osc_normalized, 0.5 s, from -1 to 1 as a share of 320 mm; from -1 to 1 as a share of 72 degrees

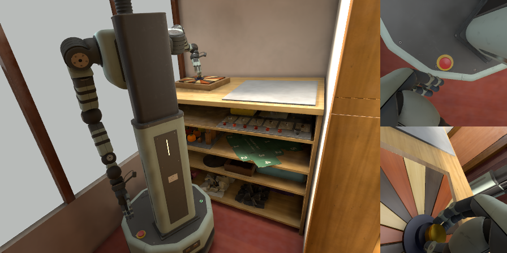R 382 -548 879, -1 -2 -100, -89 46 0, 22, tips 12 22 104, 20 55 105, 5 57 105, -8 36 46. L -78 201 419, -92 0 -39, -39 -1 92, 81, tips 13 10 103, 18 -89 104, 3 -90 105, -11 -90 102. Base. Camera -874 279 1144, 80 -45 -40, -53 -84 -10

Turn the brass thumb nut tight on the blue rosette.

[-0.001, -0.003, 0.000, -0.009, -0.002, -0.587, 0.85, 0.000, 0.003, 0.000, 0.000, -0.006, -0.002, 0.001, 0.000, 0.000, 0.000, 0.000, 0.000, 0.000, 0.000, 0.000, 0.000, 0.000, 0.000, -1.00, 0.000, 0.000, 0.000, 0.000, 0.000, 0.000, 0.000, 0.000, 0.000, 0.000, 0.000, 0.000, 0.000, 0.000, 0.000]
